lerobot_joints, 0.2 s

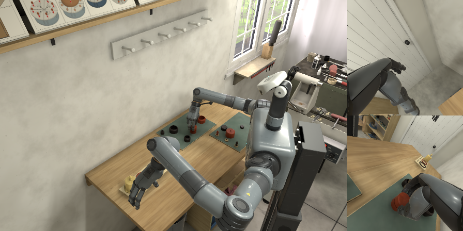R joints 3 57 5 84 93 -90 -83, 450 -477 939, 0 0 -100, 21 98 0, 34, tips 16 22 123, 26 72 124, 6 71 125, -14 43 56. L joints 76 96 -59 113 -108 97 -92, 508 339 1230, 0 -1 -100, -56 -83 1, 96, tips 17 13 122, 29 -106 123, 6 -107 125, -18 -107 121. Torso joints 774. Camera 236 1043 2169, 18 -78 -60, -97 -24 2
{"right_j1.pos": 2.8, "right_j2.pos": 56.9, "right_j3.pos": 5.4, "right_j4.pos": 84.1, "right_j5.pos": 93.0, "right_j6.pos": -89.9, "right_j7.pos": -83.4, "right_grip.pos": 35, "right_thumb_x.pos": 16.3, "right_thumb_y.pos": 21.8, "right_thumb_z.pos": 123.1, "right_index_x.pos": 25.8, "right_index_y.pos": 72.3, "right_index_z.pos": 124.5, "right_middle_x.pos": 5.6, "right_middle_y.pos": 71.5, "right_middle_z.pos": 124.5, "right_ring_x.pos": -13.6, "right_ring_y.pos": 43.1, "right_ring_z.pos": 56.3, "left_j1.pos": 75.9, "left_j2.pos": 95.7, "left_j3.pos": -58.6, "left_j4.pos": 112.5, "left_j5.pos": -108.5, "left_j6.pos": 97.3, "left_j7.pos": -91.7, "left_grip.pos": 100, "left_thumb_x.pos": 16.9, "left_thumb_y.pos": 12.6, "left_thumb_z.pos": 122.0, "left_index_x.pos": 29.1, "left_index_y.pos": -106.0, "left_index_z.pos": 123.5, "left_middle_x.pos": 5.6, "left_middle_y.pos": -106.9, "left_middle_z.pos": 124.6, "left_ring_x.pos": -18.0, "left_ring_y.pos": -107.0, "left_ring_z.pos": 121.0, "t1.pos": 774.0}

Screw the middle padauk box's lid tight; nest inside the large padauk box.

{"right_j1.pos": 3.0, "right_j2.pos": 56.7, "right_j3.pos": 5.2, "right_j4.pos": 83.7, "right_j5.pos": 92.8, "right_j6.pos": -89.8, "right_j7.pos": -83.6, "right_grip.pos": 19, "right_thumb_x.pos": 20.2, "right_thumb_y.pos": 56.7, "right_thumb_z.pos": 110.2, "right_index_x.pos": 23.8, "right_index_y.pos": 52.3, "right_index_z.pos": 118.7, "right_middle_x.pos": 5.6, "right_middle_y.pos": 54.5, "right_middle_z.pos": 118.3, "right_ring_x.pos": -13.4, "right_ring_y.pos": 42.6, "right_ring_z.pos": 56.7, "left_j1.pos": 75.9, "left_j2.pos": 95.6, "left_j3.pos": -58.6, "left_j4.pos": 112.5, "left_j5.pos": -108.5, "left_j6.pos": 97.3, "left_j7.pos": -91.7, "left_grip.pos": 100, "left_thumb_x.pos": 16.8, "left_thumb_y.pos": 12.6, "left_thumb_z.pos": 122.0, "left_index_x.pos": 29.1, "left_index_y.pos": -106.0, "left_index_z.pos": 123.5, "left_middle_x.pos": 5.6, "left_middle_y.pos": -106.9, "left_middle_z.pos": 124.6, "left_ring_x.pos": -18.0, "left_ring_y.pos": -107.0, "left_ring_z.pos": 121.0, "t1.pos": 774.0}
